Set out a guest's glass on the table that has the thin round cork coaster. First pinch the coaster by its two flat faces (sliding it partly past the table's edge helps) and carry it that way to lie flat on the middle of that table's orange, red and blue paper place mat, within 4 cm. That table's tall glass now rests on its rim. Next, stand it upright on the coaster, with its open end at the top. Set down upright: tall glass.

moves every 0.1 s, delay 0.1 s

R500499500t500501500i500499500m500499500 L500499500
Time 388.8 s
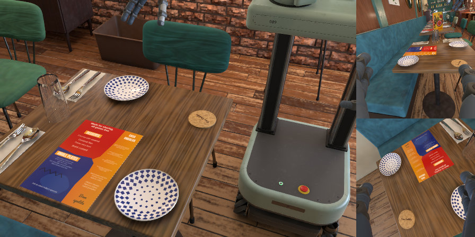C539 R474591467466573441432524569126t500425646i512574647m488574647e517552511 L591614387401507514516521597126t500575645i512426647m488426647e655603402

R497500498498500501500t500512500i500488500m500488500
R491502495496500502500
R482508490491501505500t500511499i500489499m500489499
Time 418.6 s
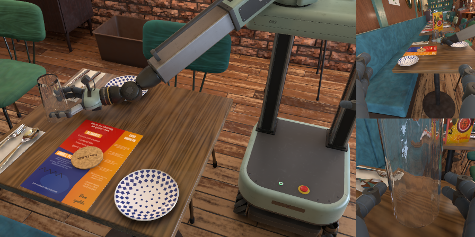C539 R397661466401513493492500600083t500448645i512550647m488546646e477642481 L591614387401507514516521597126t500575645i512426647m488426647e655603402

Rt500503500i500496500m500495500
Rt500498500i500496500m500495500
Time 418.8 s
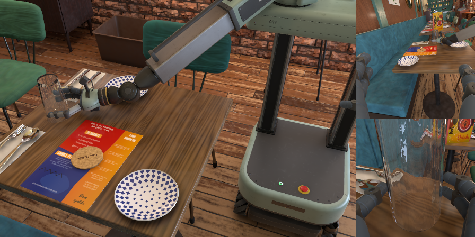C539 R397662467401513493492500600078t500450645i512547647m488544646e477642481 L591614387401507514516521597126t500575645i512426647m488426647e655603402

Rt500498500i500495500m500500501
Ri500495500m500501500
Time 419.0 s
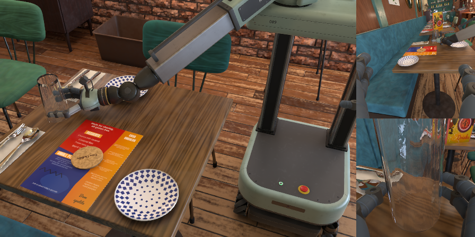C539 R397662467401513493492500600078t500449645i512545647m488543647e477642481 L591614387401507514516521597126t500575645i512426647m488426647e655603402

Ri500495500
Ri500495500
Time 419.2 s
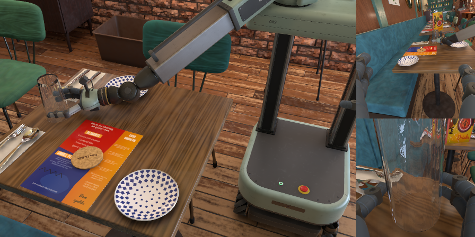C539 R397662467401513493492500600077t500449645i512542647m488544647e477642481 L591614387401507514516521597126t500575645i512426647m488426647e655603402

Rt500503500i500500499
Rt500512500i500494499m500493500
Rt500525498i500484498m500483499
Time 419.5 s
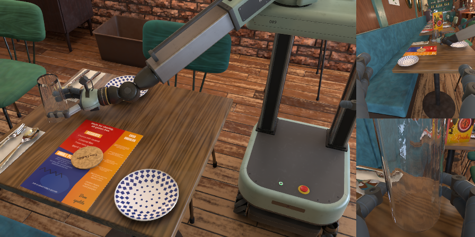C539 R397662467401513493492500600073t500452646i512541646m488544647e477642481 L591614387401507514516521597126t500575645i512426647m488426647e655603402

Rt500535493i500474495m500473496
Rt500535491i500472494m500472494
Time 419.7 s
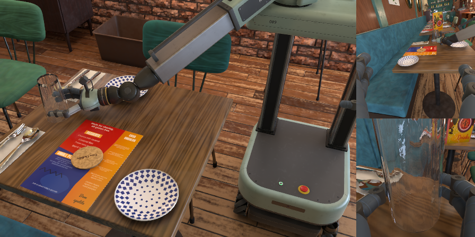C539 R397662466401513492492500600067t500456645i512539646m488541647e477642481 L591614387401507514516521597126t500575645i512426647m488426647e655603402

Rt500538490i500469493m500469493
Rt500537490m500468493
hold
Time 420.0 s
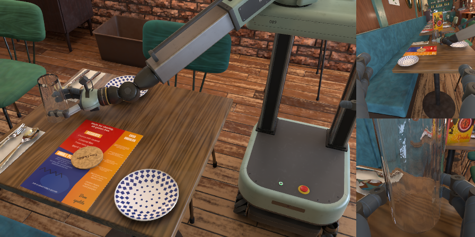C539 R397662466401513493492500600066t500457645i512539646m488541647e477642481 L591614387401507514516521597126t500575645i512426647m488426647e655603402

R501499500
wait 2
R502491500
R503482498500500501500
R506468492504499504500
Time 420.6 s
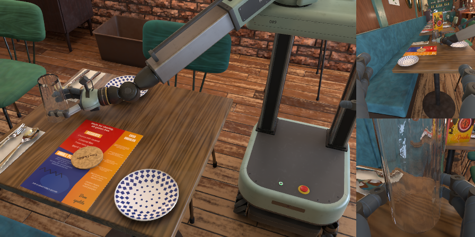C539 R397661466401514493492500600066t500457645i512539646m488541647e477640481 L591614387401507514516521597126t500575645i512426647m488426647e655603402

R511458485509499507500
R520453474514499510500
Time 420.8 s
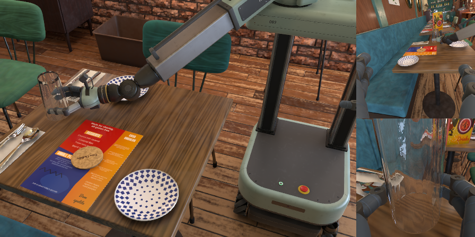C539 R398656465401512492492498600066t500457645i512539646m488541647e479637480 L591614387401507514516521597126t500575645i512426647m488426647e655603402

R527453464519499511500
R533458455522499512500
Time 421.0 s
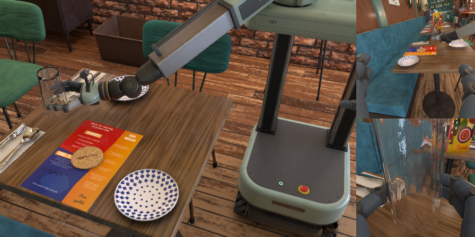C539 R400649461401507493492489599066t500457645i512539646m488541647e482633476 L591614387401507514516521597126t500575645i512426647m488426647e655603402

R537464449523499512500
R540471446523500512500
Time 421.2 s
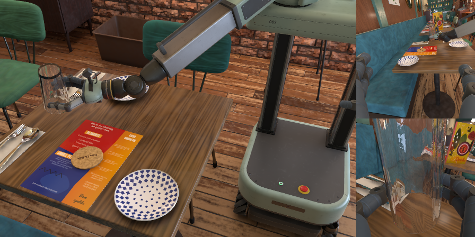C539 R405643454400503493492477597066t500457645i512539646m488541647e487630469 L591614387401507514516521597126t500575645i512426647m488426647e655603402

R541477444523500512500
R542484442524501512500
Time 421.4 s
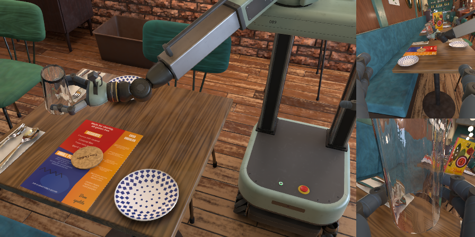C539 R411638446400497492494464593066t500457645i512539646m488541647e492630462 L591614387401507514516521597126t500575645i512426647m488426647e655603402

R543489442524501511500
R542494444524500510500
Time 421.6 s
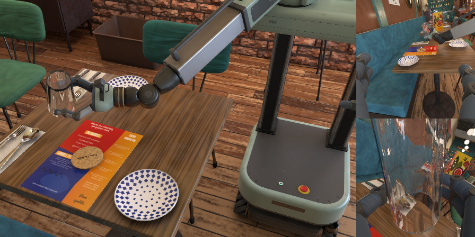C539 R417636436401492492497452588066t500457645i512539646m488541647e497631454 L591614387401507514516521597126t500575645i512426647m488426647e655603402

R539498448523499508500
R532501458523497506500
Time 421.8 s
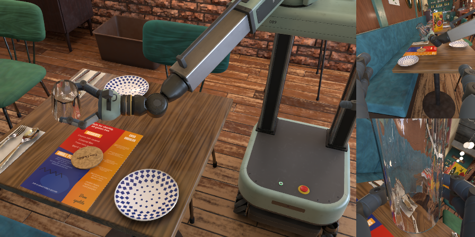C539 R424635427401489491500441581066t500457645i512538646m488541647e501632447 L591614387401507514516521597126t500575645i512426647m488426647e655603402

R524503468525496505500
R515502481532498506500
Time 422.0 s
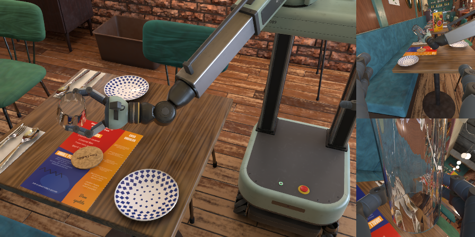C539 R428636420402487488501431572066t500457645i512538646m488541647e505633444 L591614387401507514516521597126t500575645i512426647m488426647e655603402

R508501490540501507500
R504500496551505509500
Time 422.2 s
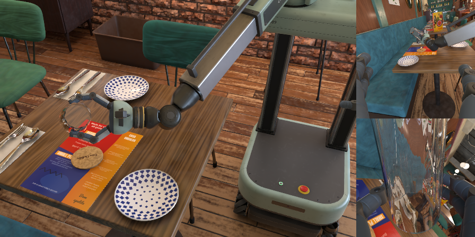C539 R431636417402487485502420560066t500457645i512538646m488541647e506634443 L591614387401507514516521597126t500575645i512426647m488426647e655603402

R501499499559507511500
R501499500564508512500
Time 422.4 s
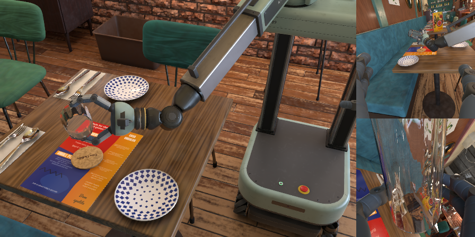C539 R431636417402487484507407536066t500457645i512538646m488541647e506634443 L591614387401507514516521597126t500575645i512426647m488426647e655603402

R500498500566509513500
R500498501567509513500
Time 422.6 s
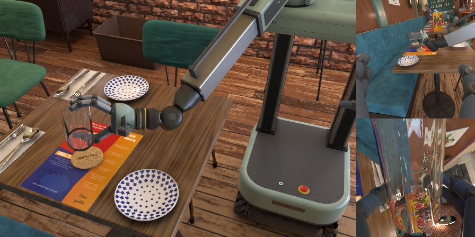C539 R431637416402487484513401501066t500457645i512538646m488541647e506634443 L591614387401507514516521597126t500575645i512426647m488426647e655603402

R500498500567509513500
R500498501567509513500
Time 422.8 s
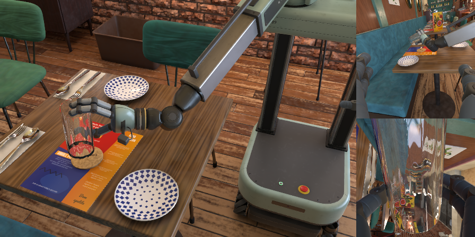C539 R431637416402487484518408465066t500457645i512538646m488541647e506634443 L591614387401507514516521597126t500575645i512426647m488426647e655603402

R500498500566509513500
R500498500562508512500
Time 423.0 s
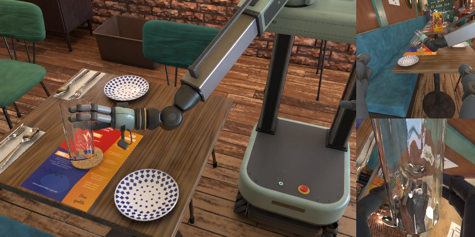C539 R431637416402487484521427434066t500457645i512538646m488541647e506634443 L591614387401507514516521597126t500575645i512426647m488426647e655603402

R501500500556508511500
R501506500546506509500
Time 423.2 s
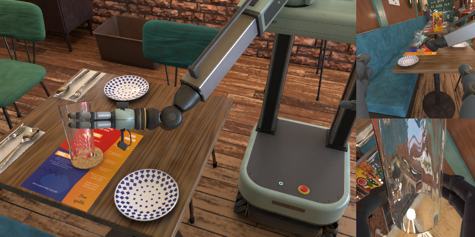C539 R431637416402487484520455413066t500457645i512538646m488541647e506634443 L591614387401507514516521597126t500575645i512426647m488426647e655603402

R501514501536505507500
R500518501526504505500
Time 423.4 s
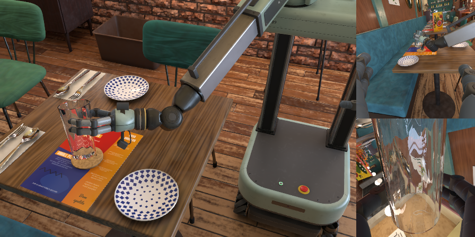C539 R431638416402487484519479404066t500457645i512538646m488541647e506635443 L591614387401507514516521597126t500575645i512426647m488426647e655603402

R500518501518503503500
R500512500511502502500
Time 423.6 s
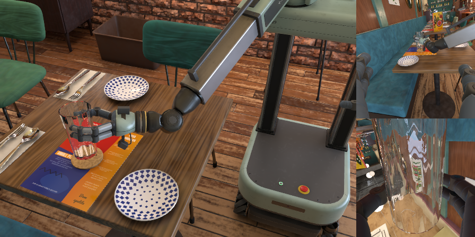C539 R431641417402487484517493402066t500457645i512538646m488541647e506638443 L591614387401507514516521597126t500575645i512426647m488426647e655603402

hold
hold
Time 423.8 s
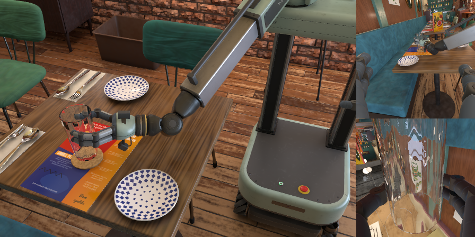C539 R431643417402487484516499401066t500457645i512538646m488541647e506640443 L591614387401507514516521597126t500575645i512426647m488426647e655603402

hold
hold
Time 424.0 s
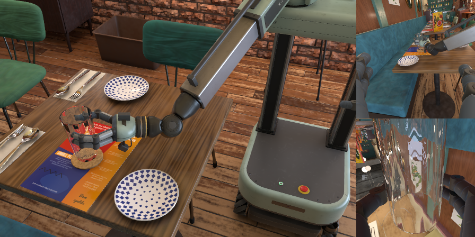C539 R431644417402487485516500401066t500457645i512539646m488541647e506640443 L591614387401507514516521597126t500575645i512426647m488426647e655603402

hold
R501500500
R500502500
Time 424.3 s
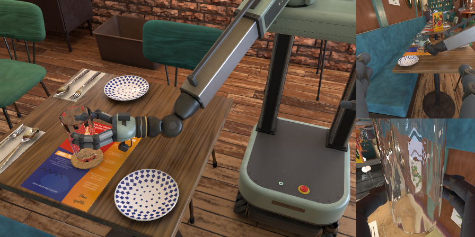C539 R431644417402487485516500401066t500457645i512539646m488541647e506640443 L591614387401507514516521597126t500575645i512426647m488426647e655603402

R500504500
R500504500
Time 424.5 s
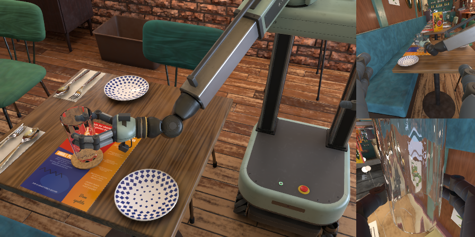C539 R431644416402487484516500401066t500457645i512539646m488541647e506641442 L591614387401507514516521597126t500575645i512426647m488426647e655603402

R500504501
R501504501
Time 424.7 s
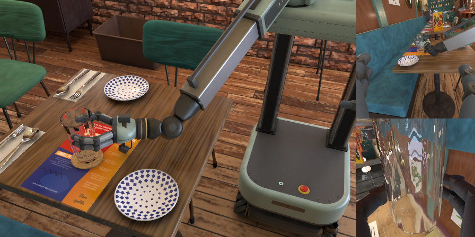C539 R431645416402487484516500401066t500457645i512539646m488541647e506642442 L591614387401507514516521597126t500575645i512426647m488426647e655603402

R501505501
R500498500
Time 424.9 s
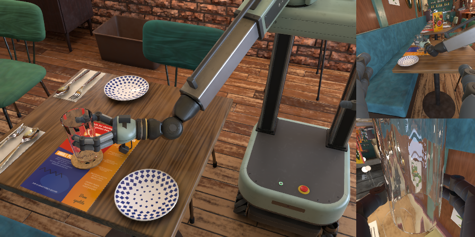C539 R431646417402487484516500401065t500457645i512539646m488541647e506642442 L591614387401507514516521597126t500575645i512426647m488426647e655603402

hold
hold
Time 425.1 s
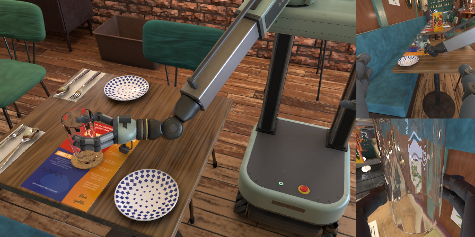C539 R431645416402487484516500401065t500457645i512539646m488541647e506642442 L591614387401507514516521597126t500575645i512426647m488426647e655603402

hold
hold
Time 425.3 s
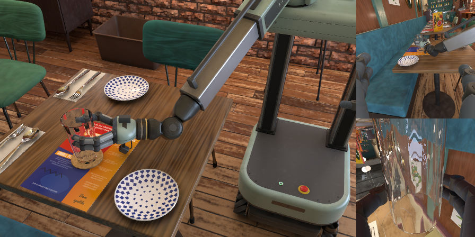C539 R431645416402487485516500401066t500457645i512539646m488541647e506642442 L591614387401507514516521597126t500575645i512426647m488426647e655603402

hold
Rt500527495i500478496m500477496
Rt500508500i500493500m500493500
R501499501t500499500i500501500m500501500
Rt500497500i500503500m500503500
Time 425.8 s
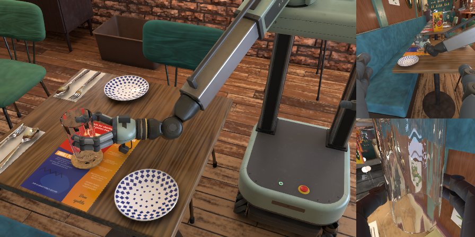C539 R431645416402487484516500401068t500456645i512540647m488542647e506642442 L591614387401507514516521597126t500575645i512426647m488426647e655603402

Rt500495500i500506500m500505500
R500499500t500483500i500520500m500518500
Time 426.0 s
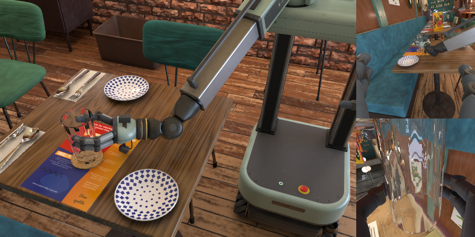C539 R431645417402487484516500401073t500454645i512542647m488545647e506642443 L591614387401507514516521597126t500575645i512426647m488426647e655603402

Ri500521500m500519500
Rt500489500i500514499m500512499
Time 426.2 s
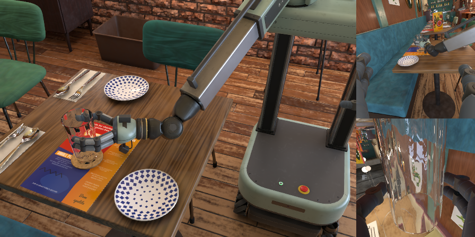C539 R431645417402487485516500401097t500442646i512556647m488557647e506642443 L591614387401507514516521597126t500575645i512426647m488426647e655603402

Ri500504499m500503499
hold
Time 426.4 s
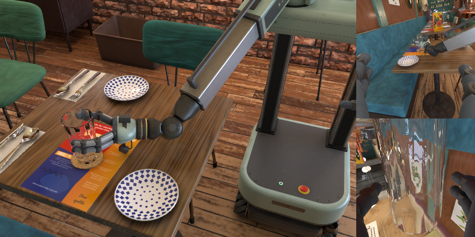C539 R431645417402487485516500401105t500439645i512561647m488561647e506642443 L591614387401507514516521597126t500575645i512426647m488426647e655603402

hold
hold
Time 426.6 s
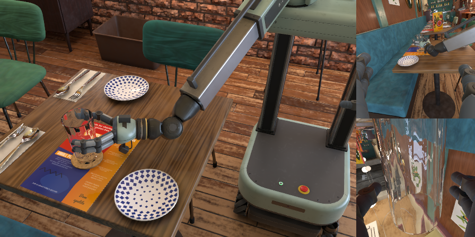C539 R431645417402487485516500401104t500439646i512560647m488560646e506642443 L591614387401507514516521597126t500575645i512426647m488426647e655603402

R502499501
R509498502
R519495504
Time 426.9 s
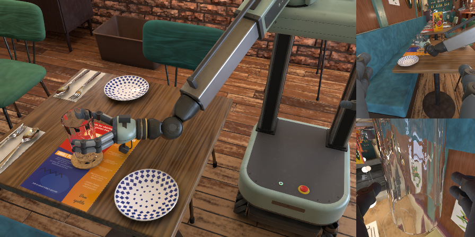C539 R431645417402487485516500401104t500439645i512560647m488560646e506642443 L591614387401507514516521597126t500575645i512426647m488426647e655603402

R536491507500499500500
R550485510501497500500
